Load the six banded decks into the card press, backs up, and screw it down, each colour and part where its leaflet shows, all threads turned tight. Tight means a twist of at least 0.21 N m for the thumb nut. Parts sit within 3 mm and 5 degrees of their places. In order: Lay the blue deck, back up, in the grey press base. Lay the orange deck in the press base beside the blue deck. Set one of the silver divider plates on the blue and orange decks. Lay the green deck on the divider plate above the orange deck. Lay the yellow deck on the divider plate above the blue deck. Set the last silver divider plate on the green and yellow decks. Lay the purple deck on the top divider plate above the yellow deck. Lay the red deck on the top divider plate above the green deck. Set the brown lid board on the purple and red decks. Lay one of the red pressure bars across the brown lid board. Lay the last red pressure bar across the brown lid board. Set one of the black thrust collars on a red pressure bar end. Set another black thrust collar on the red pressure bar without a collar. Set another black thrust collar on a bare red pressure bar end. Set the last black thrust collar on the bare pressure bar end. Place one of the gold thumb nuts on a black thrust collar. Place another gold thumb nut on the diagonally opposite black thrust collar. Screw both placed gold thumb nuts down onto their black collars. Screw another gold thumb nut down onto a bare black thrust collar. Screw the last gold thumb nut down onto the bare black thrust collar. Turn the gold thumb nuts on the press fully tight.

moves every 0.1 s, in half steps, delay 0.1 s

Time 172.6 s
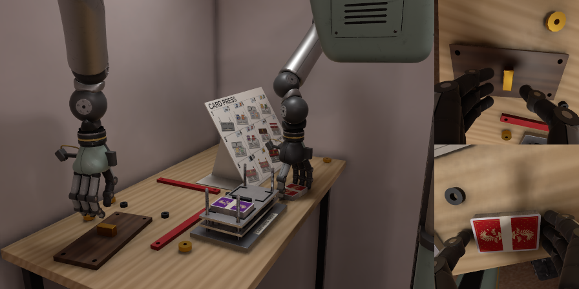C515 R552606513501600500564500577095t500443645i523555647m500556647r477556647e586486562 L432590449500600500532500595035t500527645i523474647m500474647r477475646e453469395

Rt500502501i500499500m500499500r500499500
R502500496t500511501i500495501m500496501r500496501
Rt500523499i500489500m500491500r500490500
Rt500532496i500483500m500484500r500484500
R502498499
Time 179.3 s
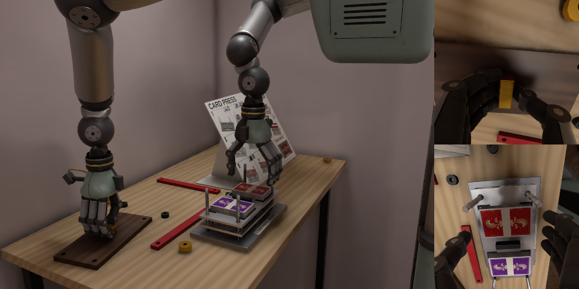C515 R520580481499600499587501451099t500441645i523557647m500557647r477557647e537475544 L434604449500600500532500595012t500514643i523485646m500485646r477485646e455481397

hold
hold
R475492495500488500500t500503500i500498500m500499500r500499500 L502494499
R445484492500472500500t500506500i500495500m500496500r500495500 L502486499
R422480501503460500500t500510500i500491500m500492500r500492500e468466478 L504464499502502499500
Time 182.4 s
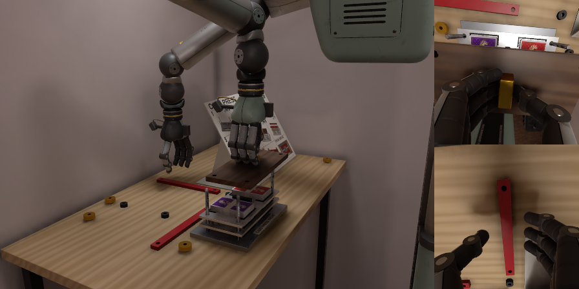C515 R464594535500600500548500588048t500466645i523532646m500532647r477532646e526477532 L519567467500600500548500588012t500514643i523485646m500485646r477485646e467464426

hold
hold
hold
L487508506498500501500
L474520512496500501500
R503498497 L478526511
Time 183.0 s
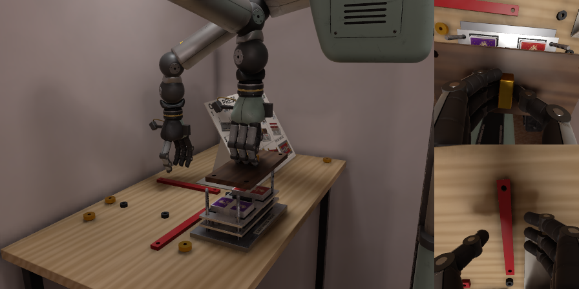C515 R464593535500600500548500588048t500466645i523532646m500532647r477532646e526477532 L517569468500600499548501588012t500514643i523485646m500485646r477485646e467466426

L488524505498500501500
L497518500498500501500
L502510499
hold
hold
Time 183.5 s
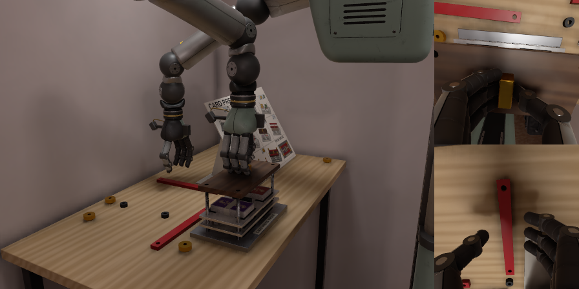C515 R464594535500600500548500588048t500466645i523532646m500532647r477532646e526477533 L514574469499600497548503588012t500514643i523485646m500485646r477485646e468469427

R502498496
Lt500478489i500516493
hold
hold
L502498496
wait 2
L500496497
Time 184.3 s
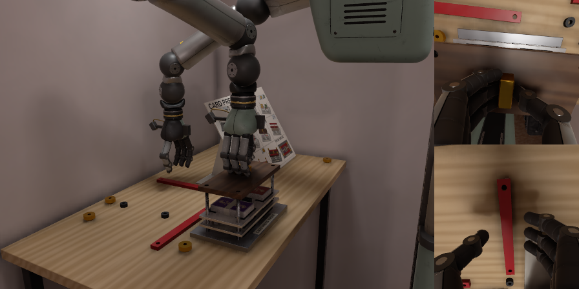C515 R464594535500600500548500588048t500466645i523532646m500532647r477532646e526477532 L514575469499600497548503588012t500515643i523485646m500485646r477485646e468469427

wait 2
R503518497500502500500t500503500i500497500m500497500r500497500 L500514497
R503538497t500505500i500495500m500495500r500495500 L500532497
R500548497 L503540497
R499546498t500504500i500495500m500495500r500495500 L500538497
R502536496t500501500i500500501m500499500r500499500 L500528497
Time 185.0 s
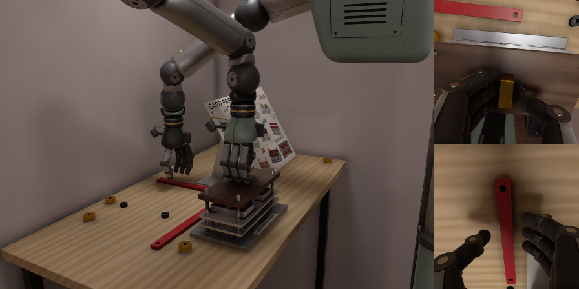C515 R464602535500600499549500587040t500470645i523528646m500528647r477528646e524485527 L514582469499600497548503588012t500515643i523485646m500485646r477485646e469474427

R503520497t500506499i500497500m500497500r500497500 L500514497
R503508497t500501500i500499500m500499500r500499500 L503504497
R503502497t500502500i500498500
Rt500507498i500495499m500495499r500496499
Rt500513496i500492498m500492498r500493498
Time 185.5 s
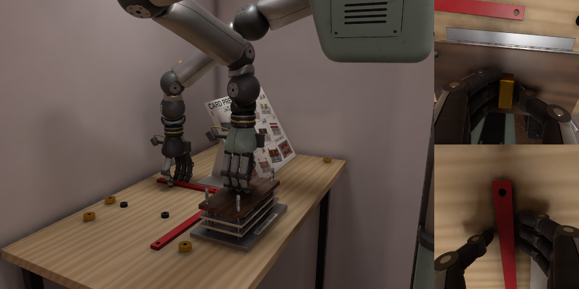C515 R464607535500600500549500587034t500473644i523526646m500525646r477525646e524487525 L514586469499600497548503588012t500515643i523485646m500485646r477485646e469476427

Rt500511497m500493499
Rt500496502i500502501m500503501r500503501
Rt500493503i500501502m500501502r500501502 L500500497t500488495i500508497m500508497r500508497
R503498497i500498502m500498502r500499502 Lt500499500i500501500m500501500r500501500
Rt500497501i500497501m500497501r500497501 Lt500501500i500499500m500499500r500499500
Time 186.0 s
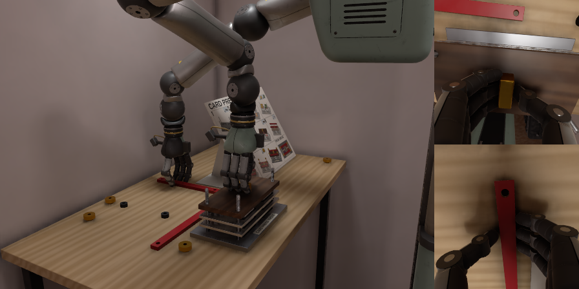C515 R464607535500600500549500587027t500476644i523521646m500521646r477521646e524487525 L514586469499600497548503588013t500516644i523485646m500485646r477485646e469476427

Ri500496500m500495500r500496500
Ri500495500m500495500r500495500 L502498499t500500499i500499500m500499500r500499500
Ri500495500m500495500r500495500 L502496499t500501500i500499500m500499500r500499500
Ri500495500m500495500r500495500 L500480497t500505500i500495500m500495500r500495500
Ri500495500m500495500r500495500 L500452497500496500500t500509500i500491500m500492500r500491500
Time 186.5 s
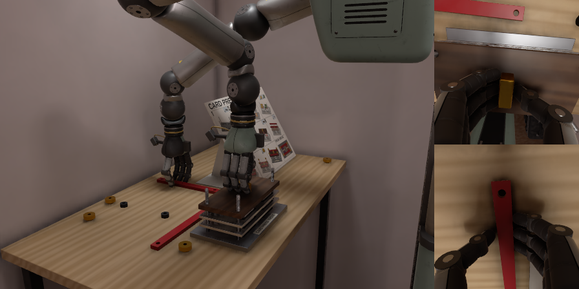C515 R464606536500600500549500587022t500475645i523515647m500515647r477515647e524487525 L514584469499600497548503588018t500518644i523482646m500482646r477482646e469475427

Ri500495500m500495500r500495500 L484438487500482500500t500509501i500493500r500493500e479454481
Ri500495500m500495500r500495500 L452436472501460502500e462458453
Ri500495500m500495500r500495500 L427448458501444502500e449472422
Ri500499500m500499500r500499500 L412466449502438499500e449478410
Rt500512497i500495498m500495498r500495498 L409482446500440500500
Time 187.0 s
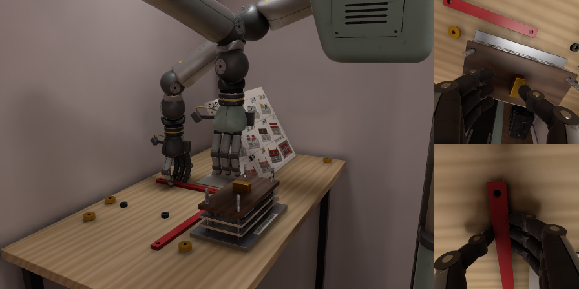C515 R464606536500600500549500587019t500474645i523511647m500511647r477511647e524487525 L502570463500600498517502599033t500526645i523475646m500475646r477475646e459465412

R502498493t500523491i500490495m500490495r500490495 L407490448501440502500
R505482493500504500500t500530486i500486493m500485493r500485493 L410502451501440502500
R506456495500508500500t500528487i500486493 L410520451500438500500
R509430489500518500500t500528487i500485494m500485493r500484493e517460538 L417536453501438502500
R519414473500534500500e526456549 L427552458501440502500
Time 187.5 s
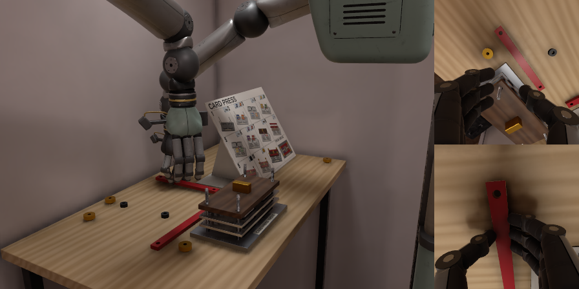C515 R464598534500600500555500584015t500477644i523510646m500510646r477511647e526481531 L474573448500600499453501588034t500526645i523475646m500475646r477475646e451467388

R526408462500544500500t500527488e526448546 L432566461501440502500
R529410457499546498500t500513495i500493498m500489497r500493498e523452536 L436572465503442503500
R530416453499546498500t500488507i500509506m500504503r500510506e523464530 L445566470503448500500
R519448467499530498500t500491507i500508506m500500502r500509506 L473536484503472500500
Rt500494505i500508505m500498501r500508505 L493508495501492502500
